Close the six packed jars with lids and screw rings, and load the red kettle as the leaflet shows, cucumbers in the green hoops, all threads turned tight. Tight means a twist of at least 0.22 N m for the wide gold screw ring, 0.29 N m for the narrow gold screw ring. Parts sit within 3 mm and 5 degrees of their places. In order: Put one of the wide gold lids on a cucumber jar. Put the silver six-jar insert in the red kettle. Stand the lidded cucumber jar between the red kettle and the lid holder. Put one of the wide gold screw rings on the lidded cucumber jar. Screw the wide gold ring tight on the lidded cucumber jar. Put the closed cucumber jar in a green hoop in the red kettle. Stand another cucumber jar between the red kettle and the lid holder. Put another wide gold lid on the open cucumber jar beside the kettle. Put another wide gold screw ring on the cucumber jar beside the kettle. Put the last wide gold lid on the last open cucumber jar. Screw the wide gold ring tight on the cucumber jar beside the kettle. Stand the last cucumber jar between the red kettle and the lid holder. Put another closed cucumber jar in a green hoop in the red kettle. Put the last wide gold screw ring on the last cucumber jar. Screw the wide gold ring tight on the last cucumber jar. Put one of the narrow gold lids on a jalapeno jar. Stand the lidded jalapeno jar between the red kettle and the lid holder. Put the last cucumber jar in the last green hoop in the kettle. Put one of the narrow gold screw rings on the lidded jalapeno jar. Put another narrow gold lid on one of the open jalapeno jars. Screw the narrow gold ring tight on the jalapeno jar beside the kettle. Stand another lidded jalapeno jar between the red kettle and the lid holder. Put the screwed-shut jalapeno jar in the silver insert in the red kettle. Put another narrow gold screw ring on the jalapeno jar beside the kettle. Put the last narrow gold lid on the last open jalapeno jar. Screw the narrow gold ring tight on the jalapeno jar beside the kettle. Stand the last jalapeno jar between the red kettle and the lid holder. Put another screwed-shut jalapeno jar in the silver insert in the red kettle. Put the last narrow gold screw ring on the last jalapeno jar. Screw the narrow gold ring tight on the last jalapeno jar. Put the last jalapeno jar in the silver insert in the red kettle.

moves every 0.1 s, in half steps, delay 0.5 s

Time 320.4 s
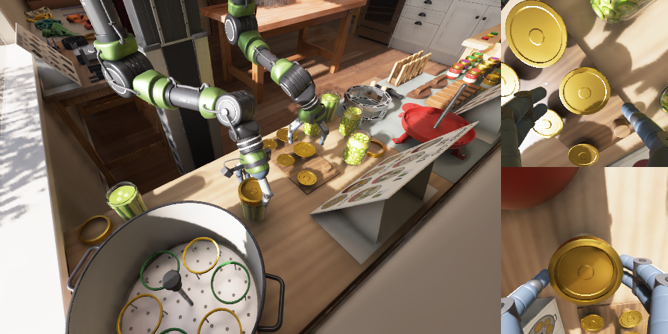C548 R501630345500600501452499588083t500450645i512550646m488551646e416572402 L550642412500600500598500483095t500557645i512444647m488445647e490570488

R496508502500612503500
R497504500500588503500
R497502500500554503500
R497502500500528503500
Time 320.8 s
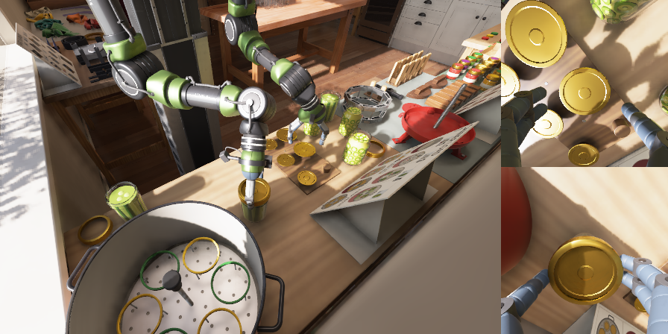C548 R501630345501600500527499596083t500450645i512550646m488550646e425571398 L550642412500600500598500483095t500557645i512444647m488445647e490570488

hold
hold
hold
R497502500500500500500t500527497i500479499m500477499
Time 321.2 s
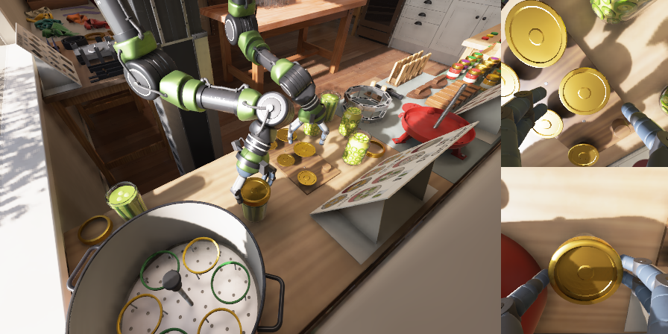C548 R501630345501600500578500562083t500450645i512550646m488551646e435569393 L550642412500600500598500483095t500557645i512444647m488445647e490570488

R500500500500498500500t500511500i500492500m500491500
R500500500500490500500t500499500i500501500m500501500
R500500500499476502500t500498500i500502500m500502500
R500500500500444500500t500497500i500503500m500503500
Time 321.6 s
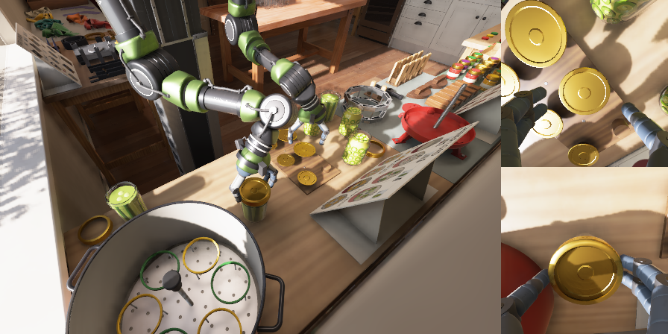C548 R501630345500600500582500557083t500450645i512550646m488551646e437568392 L550642412500600500598500483095t500557645i512444647m488445647e490570489

R500500500500412500500t500497500i500504500m500504500
R497498500500388500500t500494500i500505500m500505500
R497498500498380499500t500496500i500503500m500502500
R497498500498378499500i500501500
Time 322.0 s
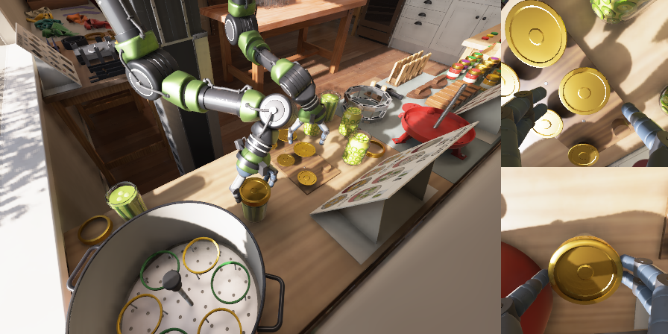C548 R501630345500600500582500558085t500449645i512551646m488551646e437568392 L550642412500600500598500483095t500557645i512444647m488445647e490570489

R498498499498378499500t500500501
R500498500500378497500t500501501
R500500500500380497500
R500500500500390497500
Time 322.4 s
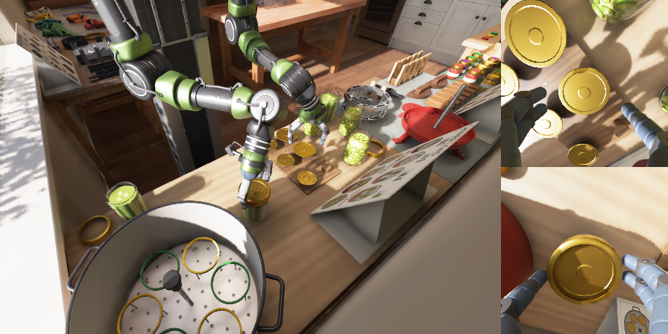C548 R501630345499600501541499591096t500443645i512556646m488556646e431570395 L550642412500600500598500483095t500557645i512444647m488445647e490570489

R500498500498406496500
R501498498498438496500
R500498500
hold
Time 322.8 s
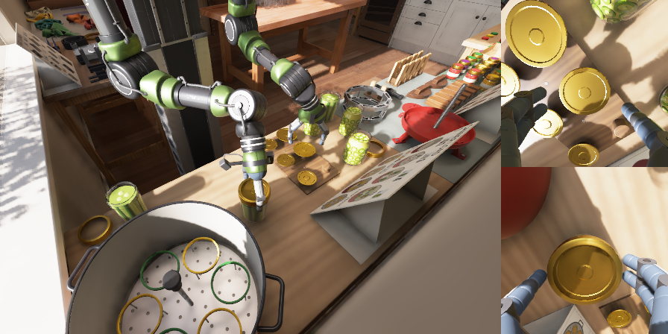C548 R501630345499600501469499595097t500442645i512556646m488556646e420572400 L550642412500600500598500483095t500557645i512444647m488445647e490570489

hold
hold
hold
hold
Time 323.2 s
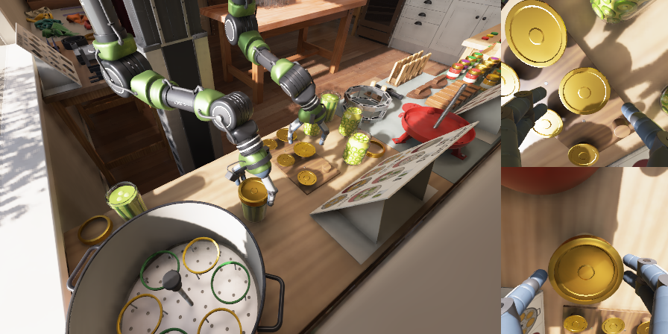C548 R501630345500600500426500568096t500443646i512556646m488556646e415572402 L550642412500600500598500483095t500557645i512444647m488445647e490570488

R496498502
hold
R496500502
R498500503
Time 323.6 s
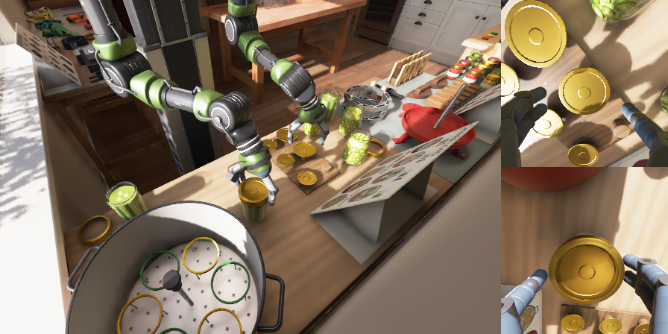C548 R502630345500600500425500566096t500443646i512556646m488556646e415572402 L550642412500600500598500483095t500557645i512444647m488445647e490570488

hold
hold
hold
R497498500t500508500i500491500m500491500
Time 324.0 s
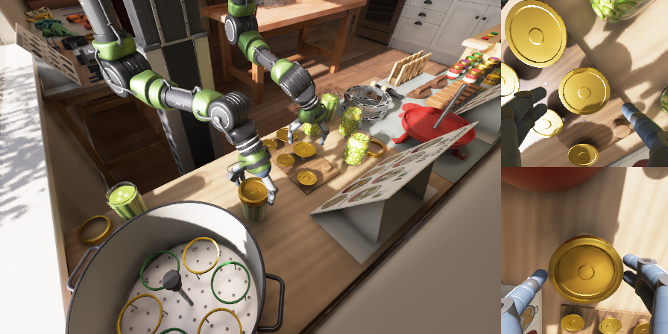C548 R501630345500600500425500566096t500443646i512556646m488556646e415572403 L550642412500600500598500483095t500557645i512444647m488445647e490570488

Rt500512500i500487500m500487500
R497496500t500511500i500488500m500488500
R499498502t500504501i500496501m500496501
R499502502500508500500t500517500i500487501m500487501
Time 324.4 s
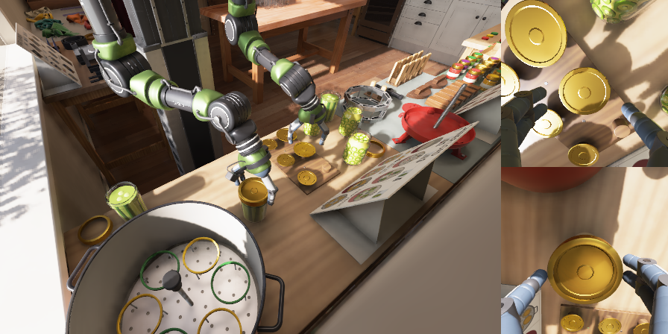C548 R501630345500600500425500566096t500443646i512556646m488556646e414572403 L550642412500600500598500483095t500557645i512444647m488445647e490570488

R497506500500520500500t500530497i500478499m500478499
R496510502502554501500t500533495i500475498m500475498
R493512503502588501500t500534494i500472497m500473497
R492512504500614500500t500533495
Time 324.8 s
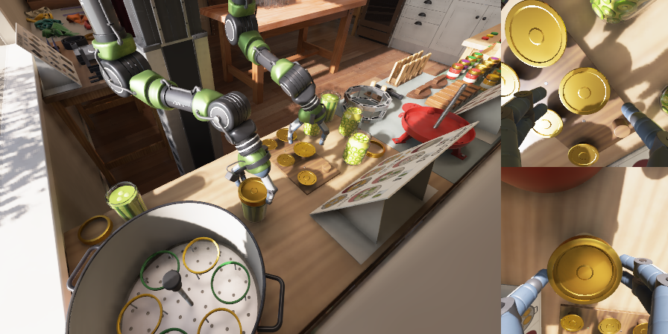C548 R501630345500600500425500566086t500448645i512551646m488550646e414572403 L550642412500600500598500483095t500557645i512444647m488445647e490570488

R493510503499626502500
R493510503499630502500i500473498
R493510503499632502500
R493510503499632502500
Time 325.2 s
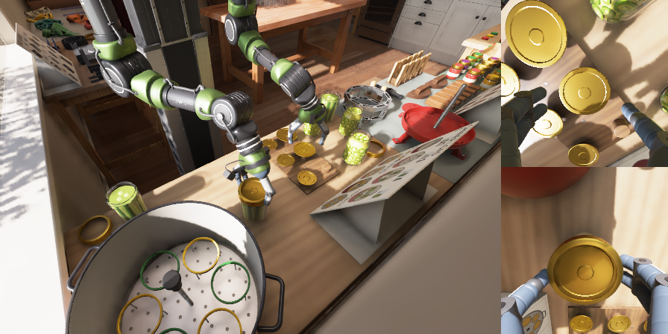C548 R501630345500600501439500579083t500450645i512550646m488550647e415572402 L550642412500600500598500483095t500557645i512444647m488445647e490570488

R495510504500630503500
R495506504500612503500
R495502504500588503500
R496502502500554503500
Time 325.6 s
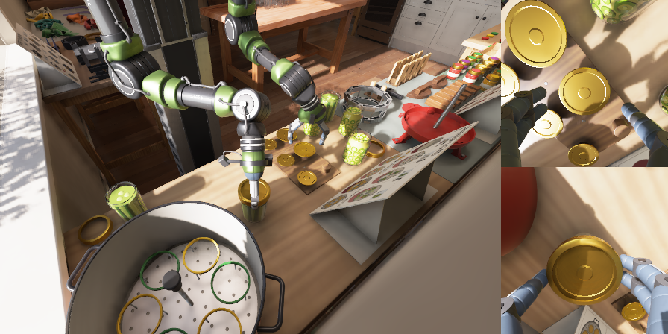C548 R501630345501600501498499600083t500449645i512550646m488549646e422572399 L550642412500600500598500483095t500557645i512444647m488445647e490570488

R496502502
hold
hold
hold
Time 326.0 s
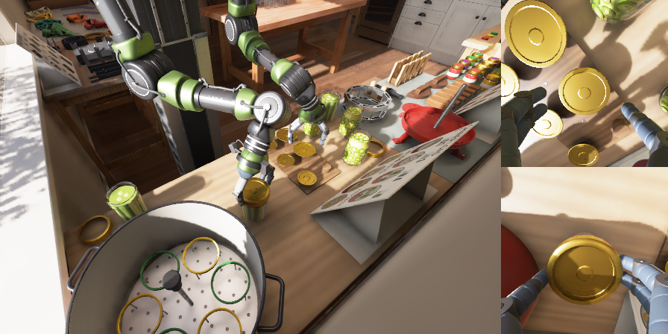C548 R501630345501600500571500570083t500449645i512550646m488549646e433570394 L550642412500600500598500483095t500557645i512444647m488445647e490570488

R496500502t500527498i500479499m500479499
R498498503t500510500i500492500m500492500
R498498503500492500500t500499500i500501500m500501500
R499498502500476500500t500498500i500502500m500502500
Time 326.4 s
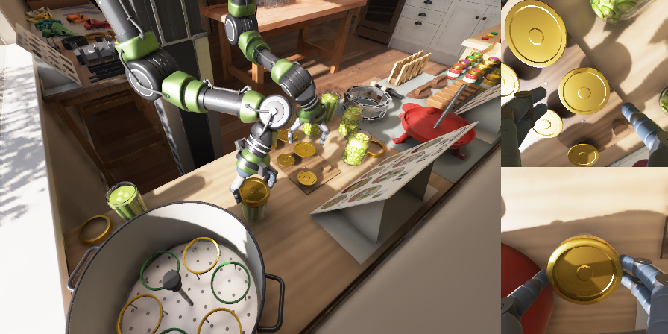C548 R501630345500600500582500557083t500449645i512550646m488549646e437569392 L550642412500600500598500483095t500557645i512444647m488445647e490570489

R499498502500442500500t500497500i500503500m500503500
R497498500500410500500t500496500i500503500m500503500
R497500500500388500500t500495500i500505500m500505500
R498498499498380499500t500497500i500503500m500503500
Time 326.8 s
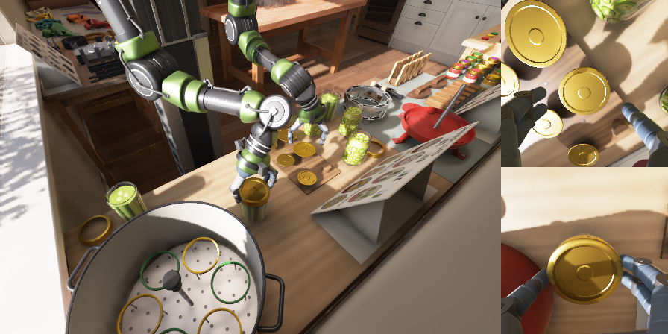C548 R501630345500600500582500557085t500449645i512551646m488550646e437568392 L550642412500600500598500483095t500557645i512444647m488445647e490570489

R500498500498380499500
R500498500498378499500
R500498500498378499500
R500498500500380497500
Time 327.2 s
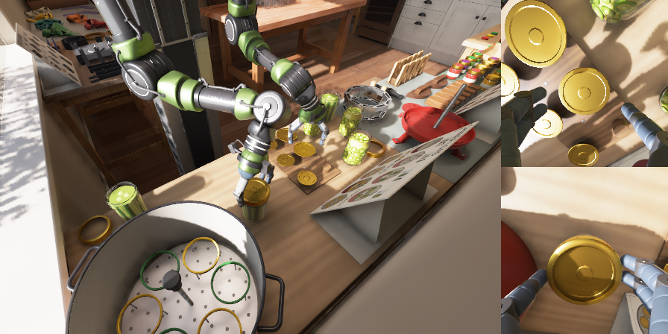C548 R501630346500600501556499583092t500445645i512554646m488554646e433570394 L550642412500600500598500483095t500557645i512444647m488445647e490570489

R501498498500390497500
R501498498498406496500
R501498498498438496500
hold
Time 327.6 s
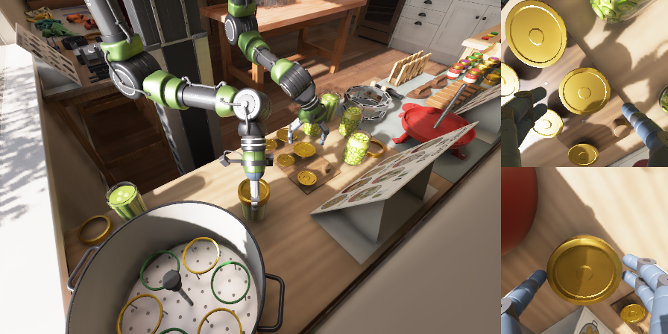C548 R501630346499600501487499599096t500442645i512556646m488556646e422572399 L550642412500600500598500483095t500557645i512444647m488445647e490570489

hold
hold
hold
Rt500506500i500495500m500495500
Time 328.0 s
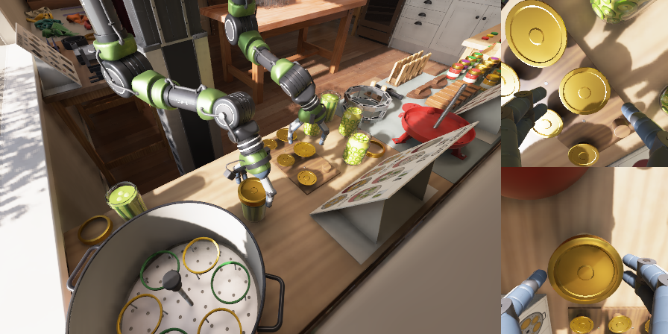C548 R501630345499600500431499572096t500442645i512556646m488556646e416572402 L550642412500600500598500483095t500557645i512444647m488445647e490570488

R498498503t500514500i500487500m500487500
hold
R499498502t500502501i500498501m500498501
R499502502500508500500t500514501i500490501m500489501
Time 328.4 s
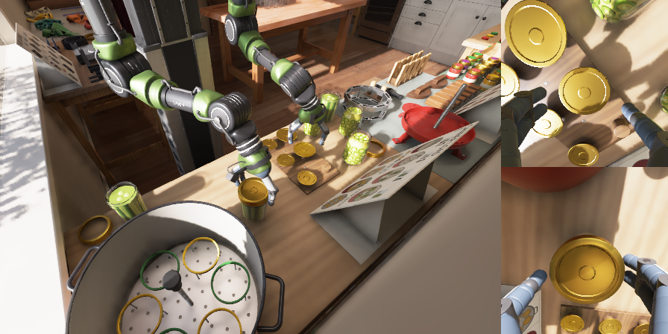C548 R501630345500600500425500566096t500442645i512556646m488556646e415572403 L550642412500600500598500483095t500557645i512444647m488445647e490570488

R497508500500520500500t500526498i500480500m500479500
R496510502502554501500t500532496i500474499m500474499
R495512504502588501500t500530496
R494512505500614500500t500532494i500472497m500471497
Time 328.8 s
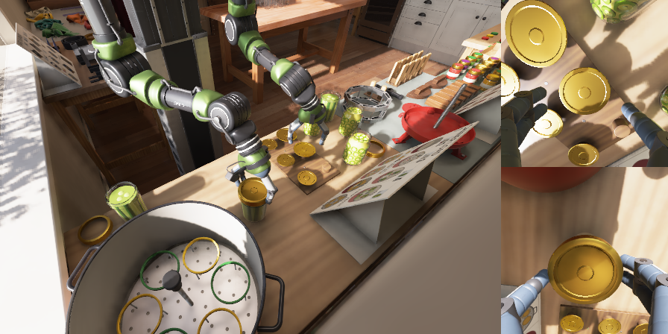C548 R501630345500600500425500566086t500449645i512551646m488552646e414572403 L550642412500600500598500483095t500557645i512444647m488445647e490570488

R492512504499626502500
R495512504499630502500t500533495
R496510502500632503500
R496510502500632503500
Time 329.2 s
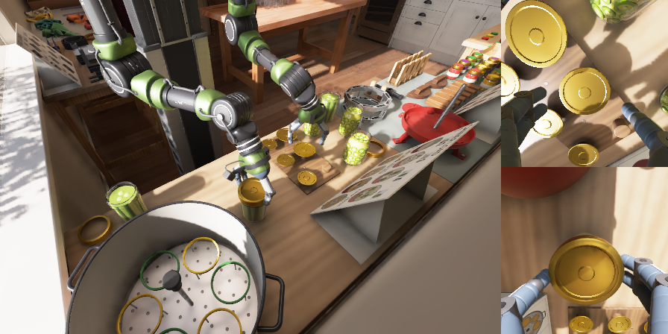C548 R501630345500600500439500579084t500451645i512551647m488552647e415572402 L550642412500600500598500483095t500557645i512444647m488445647e490570488

R495510504500630503500
R496506502500612503500
R496502502500588503500
R497502500500554503500
